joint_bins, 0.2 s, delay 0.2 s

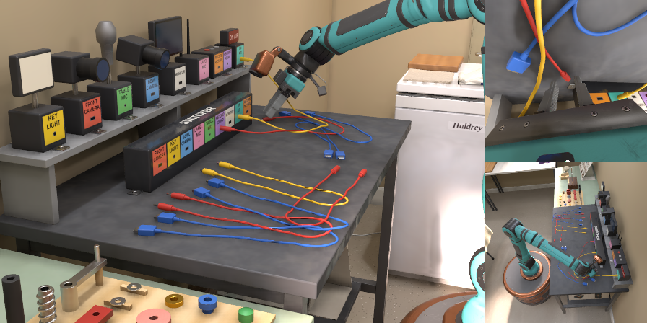R joints 32 5 107 39 53 -78, 709 -273 29, 53 26 -81, -44 90 0, 32. Camera 211 1380 463, 31 -89 -32, -94 -33 1

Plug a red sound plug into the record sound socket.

128 128 128 128 128 128 73
